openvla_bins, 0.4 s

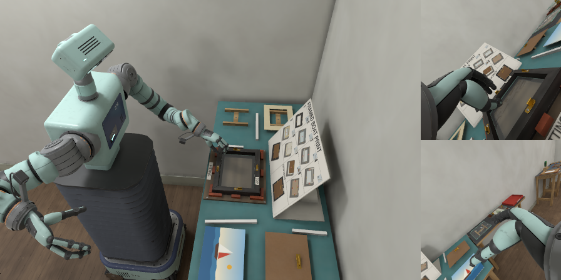R -279 196 652, 85 5 52, 34 70 -63, 81, tips 13 -10 103, 18 89 104, 3 90 105. L 45 50 1242, 47 76 44, -76 9 65, 21, tips 13 -22 104, 18 -56 105, 3 -56 105. Base. Camera 1017, -4 -71 -70

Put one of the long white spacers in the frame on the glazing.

128 128 128 128 128 128 255 128 128 128 128 128 128 128 128 128 129 126 127 129 129 129 69 128 129 128 128 126 129 128 128 128 128 128 128
